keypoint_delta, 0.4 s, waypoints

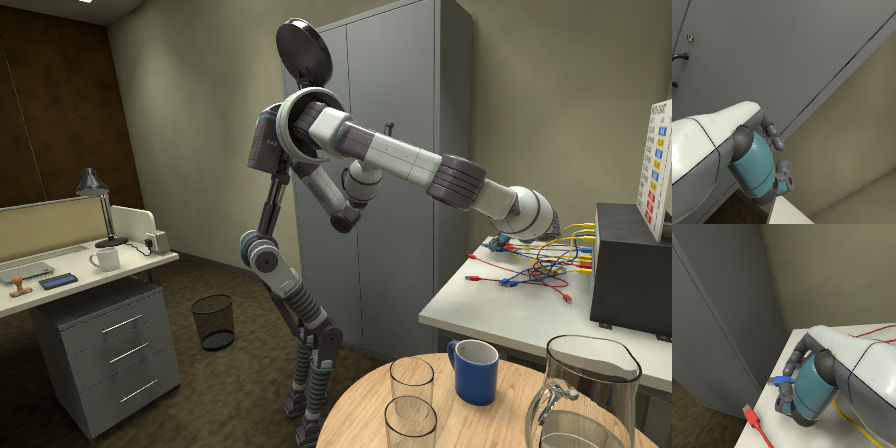R 562 434 1211, -58 69 44, 56 -6 83, 0, tips 24 43 133, 27 72 135, 9 55 80. L 351 91 1361, 94 33 -2, -2 0 -100, 7, tips 24 -39 133, 27 -78 135, 9 -54 93. Base. Camera 1251, -2 24 97, 100 7 0

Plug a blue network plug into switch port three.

R480453511478499437462500435t503519490i504483490m500501498 L500501500500500505499500496t500500500i500500500m500500500 B500500500
